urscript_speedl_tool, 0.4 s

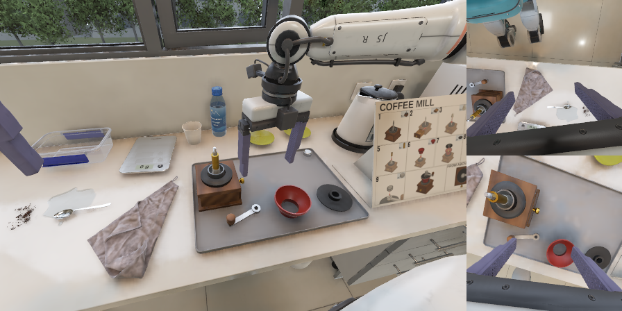R 84 304 336, -1 100 0, 93 0 37, 118. L -291 135 125, 0 100 0, -91 0 -41, 128. Base. Camera 467, 0 64 77, 100 0 0

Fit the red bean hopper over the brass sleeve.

speedl(in_tool([-0.097, 0.122, 0.147, 0.00, 0.00, 0.00]), a=5) # right
rq_move(21) # right
speedl(in_tool([0.000, 0.000, 0.000, 0.00, 0.00, 0.00]), a=5) # left
rq_move(0) # left
set_base([0.000, 0.000, 0.000])
